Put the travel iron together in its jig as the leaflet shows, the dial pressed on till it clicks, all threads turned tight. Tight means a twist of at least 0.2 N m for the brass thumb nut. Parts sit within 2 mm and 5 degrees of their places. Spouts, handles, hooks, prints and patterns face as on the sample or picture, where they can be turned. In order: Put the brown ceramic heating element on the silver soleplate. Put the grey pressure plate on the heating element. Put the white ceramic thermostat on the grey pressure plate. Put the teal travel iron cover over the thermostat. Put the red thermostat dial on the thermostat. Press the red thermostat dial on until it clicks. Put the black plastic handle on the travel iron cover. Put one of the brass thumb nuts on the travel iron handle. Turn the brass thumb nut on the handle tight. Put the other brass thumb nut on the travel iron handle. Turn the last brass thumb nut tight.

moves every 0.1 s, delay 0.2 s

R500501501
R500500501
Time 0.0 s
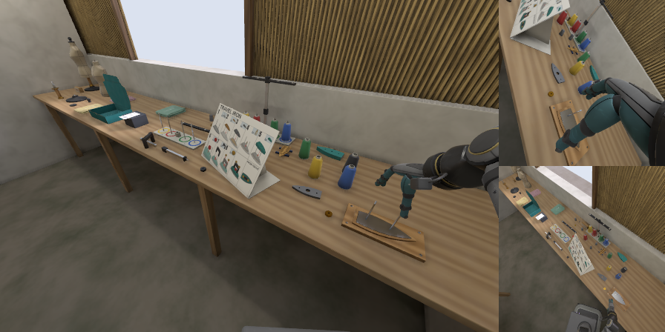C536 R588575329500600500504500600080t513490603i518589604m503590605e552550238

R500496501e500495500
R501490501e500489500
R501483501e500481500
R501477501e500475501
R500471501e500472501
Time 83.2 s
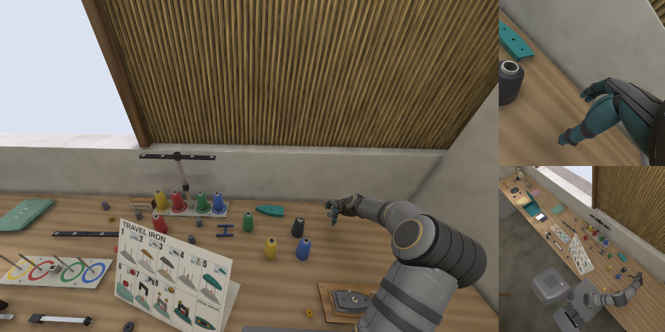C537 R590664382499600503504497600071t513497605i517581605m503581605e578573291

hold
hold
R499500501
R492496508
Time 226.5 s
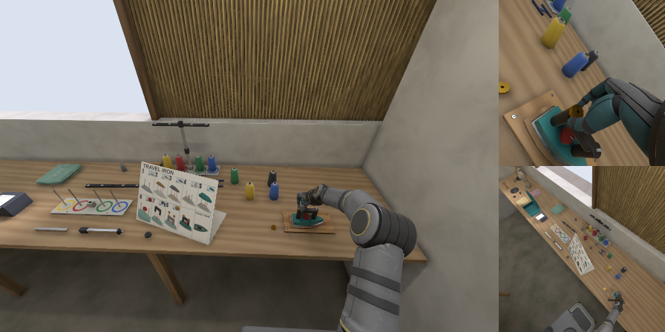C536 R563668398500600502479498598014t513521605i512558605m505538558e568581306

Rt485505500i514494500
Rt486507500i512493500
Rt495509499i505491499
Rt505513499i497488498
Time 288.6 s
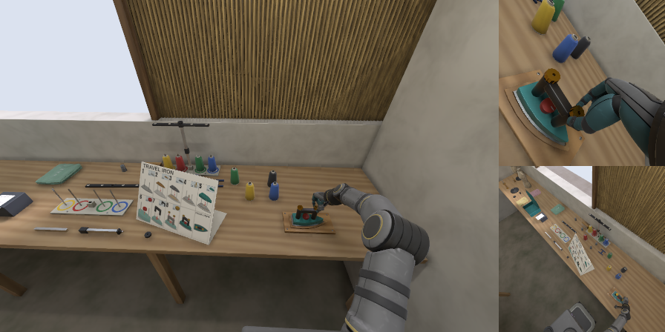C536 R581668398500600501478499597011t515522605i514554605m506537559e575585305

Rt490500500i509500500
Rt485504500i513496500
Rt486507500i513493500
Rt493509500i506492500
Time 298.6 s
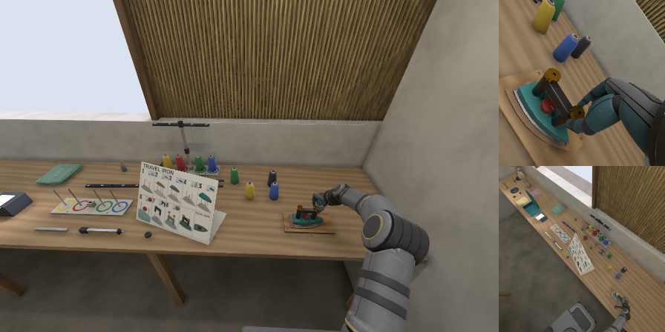C536 R581669398500600501478500597017t513518605i512558606m506537559e575585305

Rt494509499i507492499
Rt503512499i498489498
Rt510515498i492485496
Rt513510499
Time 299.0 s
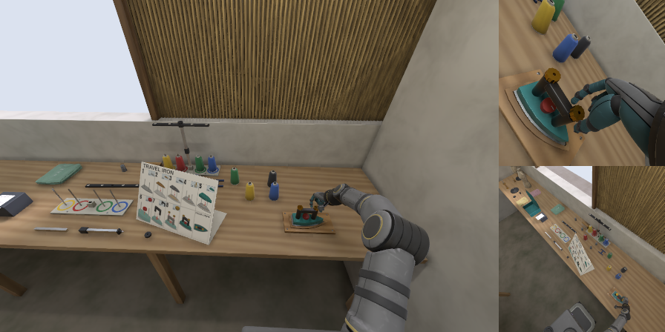C536 R581669398500600501478500597009t498523605i527553606m506537559e575585305

hold
Rt512509499i494490496
Rt512510498i494489495
Rt512511497i493489495
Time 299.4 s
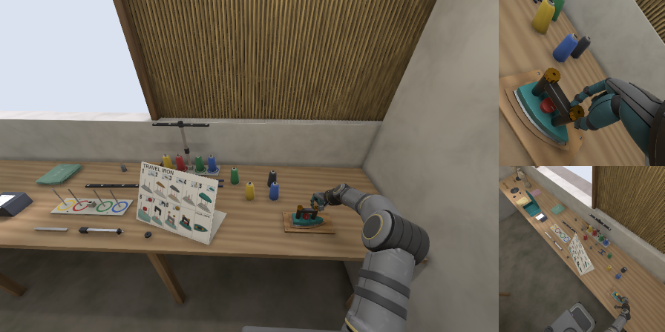C536 R581669398500600501478499597004t502526605i524549606m506537559e575585305

Rt513513496
Rt512514495i494488494
Rt511515495
Rt510516495i497486495
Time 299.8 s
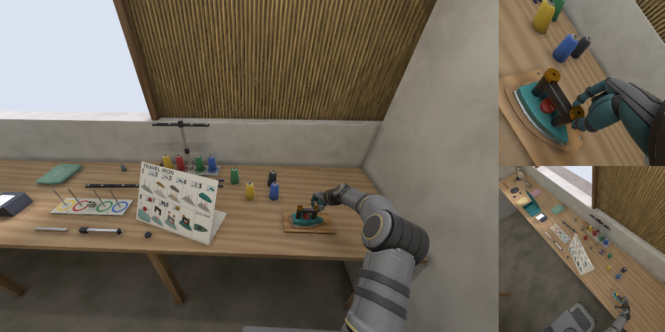C536 R581669398500600501478499597009t506523605i520552606m506537559e575585305

Rt505500500i497500500
Rt503497500i498502500
Rt502495500i499504500
Rt499496499i501503499
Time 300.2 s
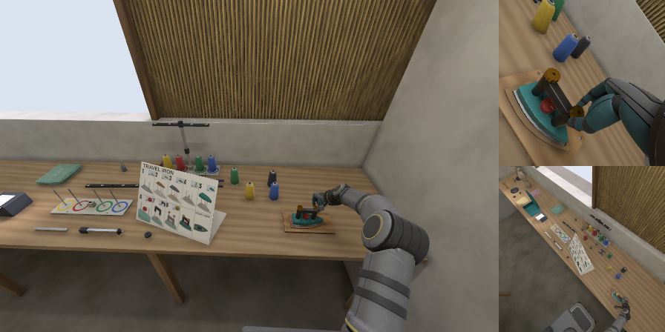C536 R581669398500600501478499597011t513522605i513555606m506537559e575586305

Rt493498499i506501499
Rt487503500i512498500
Rt485506500i514494500
Rt489508500i509493500
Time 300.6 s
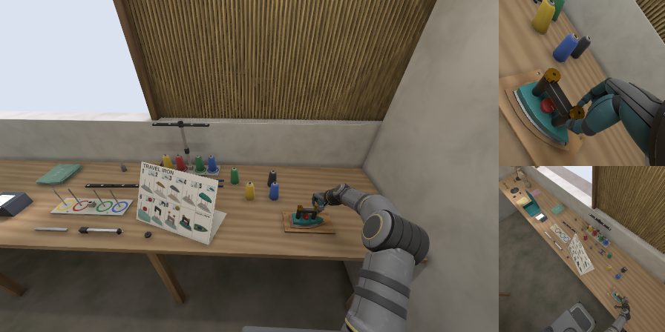C536 R581669398500600501478500597017t512518604i514558605m506537559e575585305

Rt499510500i502490499
Rt507514499i494487497
Rt512515498i492485495
Rt513509499i494490496
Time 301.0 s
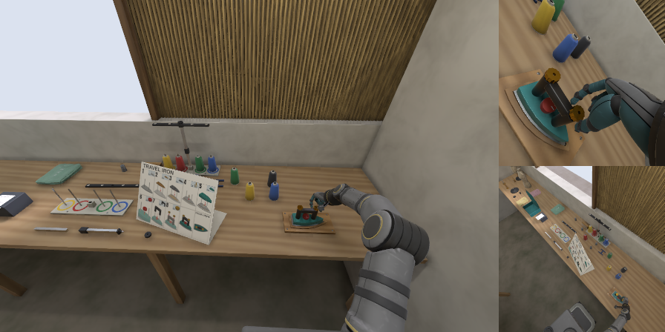C536 R581669398500600501478500597007t498525604i527551605m506537559e575585305

Ri494490496
Rt513509498i493490496
Ri493490495
Rt512512496i493490495
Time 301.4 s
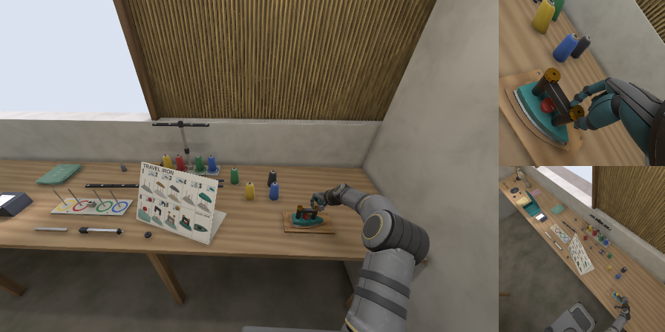C536 R581669398500600501478499597004t502526605i525548605m506537559e575585305

Rt512514496i494489495
Rt512515495i495488495
hold
Ri498486495
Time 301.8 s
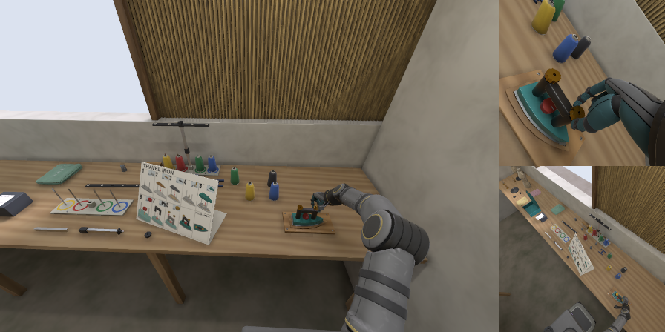C536 R581669398500600501478499597009t507522605i519552605m506537559e575585305

Rt502499499i497502500
Rt501496499i498505500
Rt499495500i499505500
Rt495497500i504503500
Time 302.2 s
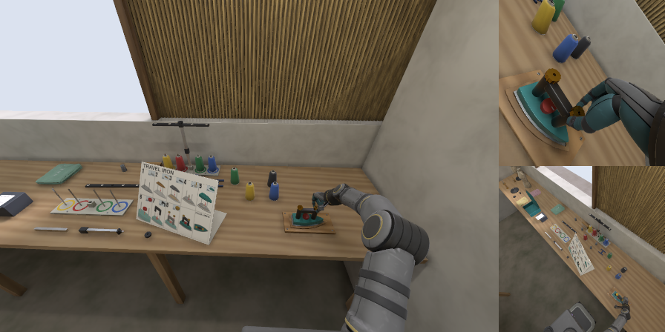C536 R581669398500600501478499597011t515522605i513554605m506537559e575585305

Rt488500500i510499500
Rt485505500i514495500
Rt487507500i512493500
Rt495509500i505491499
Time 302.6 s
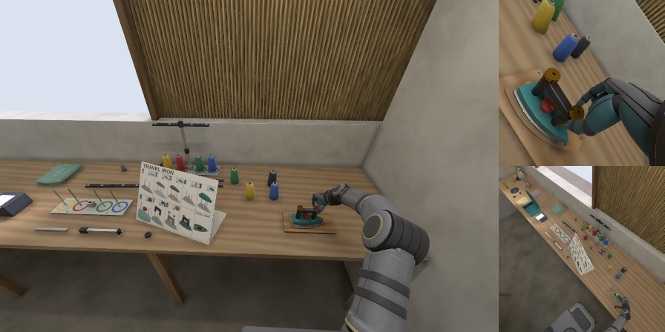C536 R581669398500600501478499597017t510518604i517559606m506537559e575585305

Rt505512499i497488497
Rt511515498i492485495
Rt513510499i493489496
hold
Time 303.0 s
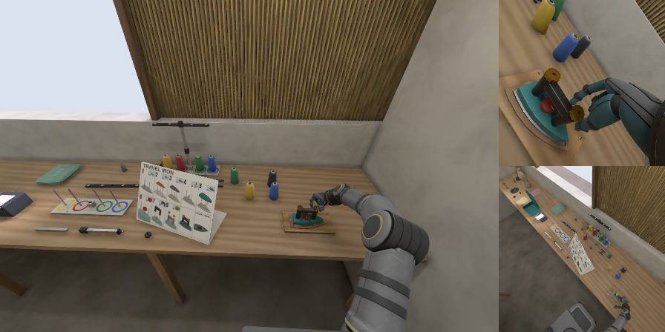C536 R581669398500600501478500597004t499526605i527549605m506537559e575585305

Rt512509498i493490496
Rt512510497
Rt512512496i493490495
Rt512513496i493489495
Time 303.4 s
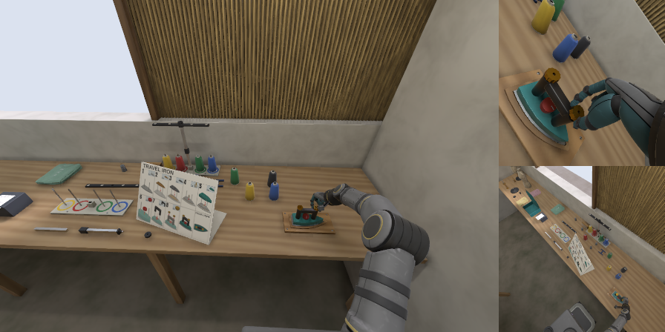C536 R581669398500600501478499597005t503525605i524549605m506537559e575585305

Rt512514496
Rt510515495i495487495
Rt509516495
Rt503500499i497501500
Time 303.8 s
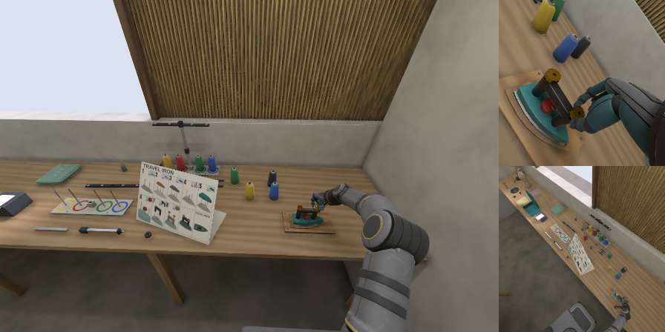C536 R581669398500600501478499597010t509522605i517553605m506537559e575585305

Rt501497500i499503500
Rt499495500i499505500
Rt497496500i502503500
Rt491499500i508501500
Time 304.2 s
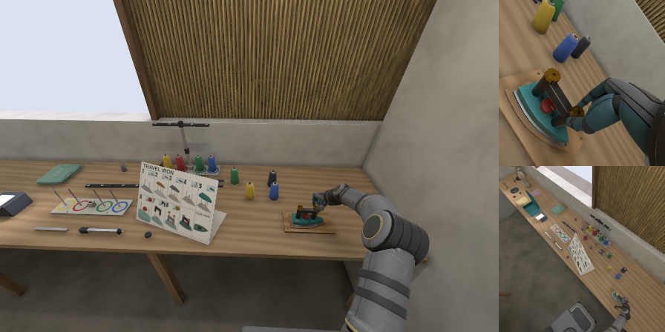C536 R581669398500600501478499597013t515521605i512556606m506537559e575585305

Rt485504500i513496500
Rt485507500i514493500
Rt491508499i508492499
Rt501511499i499490498
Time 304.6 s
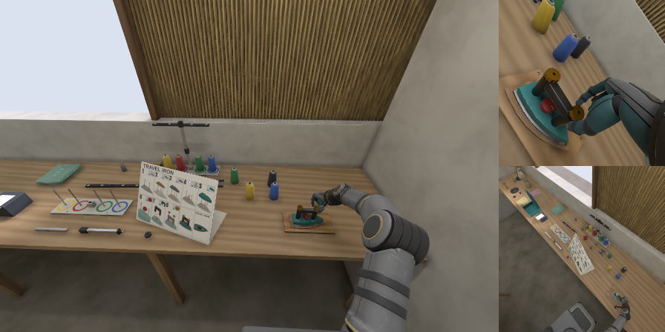C536 R581669398500600501478500597017t507518605i519558606m506537559e575585305

Rt509514498i493486496
Rt512514498i492486495
Rt513509499i494490496
Ri494490496
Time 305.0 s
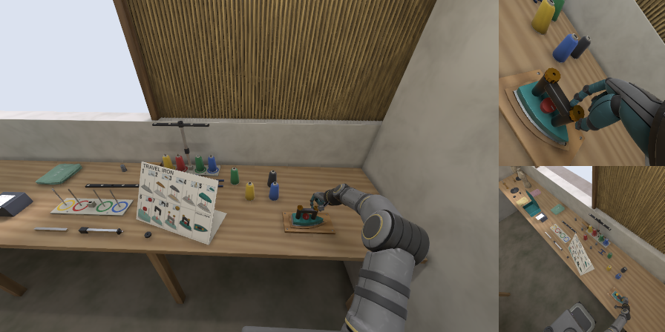C536 R581669398500600501478500597003t500527604i525548605m506537559e575585305

Rt513509498i493490496
Rt512511497i493490495
Rt512512496i493489495
Rt512514496i494488495
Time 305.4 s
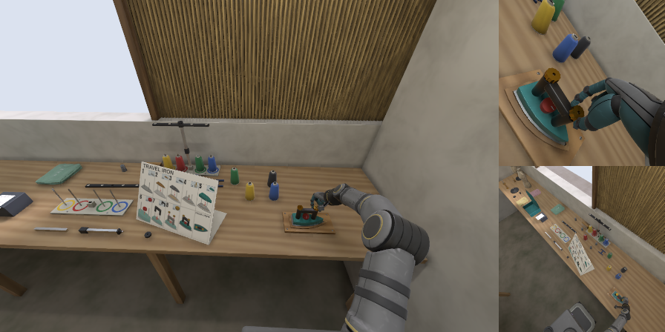C536 R581669398500600501478499597006t503525605i524549605m506537559e575585305

Rt511515495i495487495
Rt510516495
hold
Rt502498500i499502500
